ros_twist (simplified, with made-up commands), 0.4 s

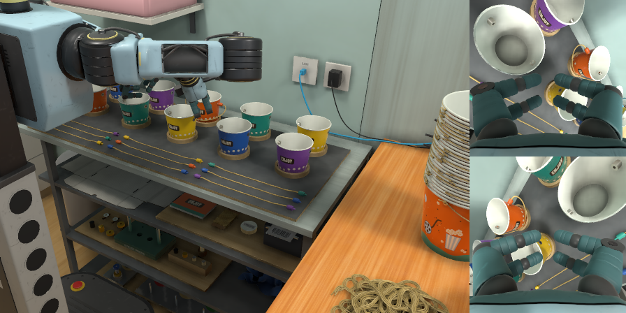R 479 -193 147, 54 5 -84, -62 -65 -44, 15, tips 19 -16 109, 19 16 109, -19 16 109, -19 -15 109. L 478 39 147, 54 -6 -84, 62 -64 45, 15, tips 19 16 109, 19 -15 109, -19 -16 109, -19 16 109. Base. Camera -575 -930 707, 75 44 -50, 52 -86 1

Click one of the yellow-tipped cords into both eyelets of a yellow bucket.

right_twist: {linear: {x: -0.142, y: 0.175, z: -0.029}, angular: {x: -0.58, y: 0.25, z: 1.25}}
right_gripper: {position: 0.015}
right_thumb: {thumb_x: 0.000, thumb_y: 0.000, thumb_z: 0.000}
right_index: {index_x: 0.000, index_y: 0.000, index_z: 0.000}
right_middle: {middle_x: 0.000, middle_y: 0.000, middle_z: 0.000}
right_ring: {ring_x: 0.000, ring_y: 0.000, ring_z: 0.000}
left_twist: {linear: {x: -0.138, y: 0.159, z: -0.029}, angular: {x: 0.57, y: 0.24, z: -1.25}}
left_gripper: {position: 0.015}
left_thumb: {thumb_x: 0.000, thumb_y: 0.000, thumb_z: 0.000}
left_index: {index_x: 0.000, index_y: 0.000, index_z: 0.000}
left_middle: {middle_x: 0.000, middle_y: 0.000, middle_z: 0.000}
left_ring: {ring_x: 0.000, ring_y: 0.000, ring_z: 0.000}
cmd_vel: {linear: {x: 0.000, y: 0.000}, angular: {z: 0.000}}
